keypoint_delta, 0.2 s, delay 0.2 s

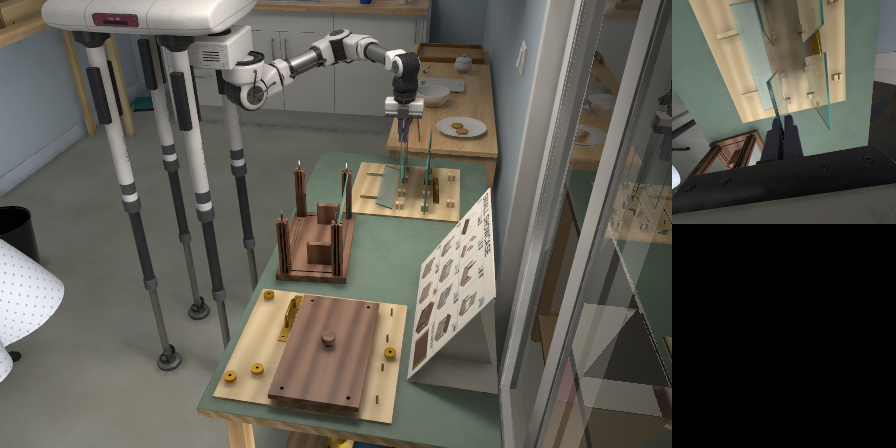R 195 729 1593, 2 100 0, 98 -2 -19, 3. Base. Camera 965, -1 55 84, 100 1 0

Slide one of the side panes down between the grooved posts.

R478418469506500502496500499
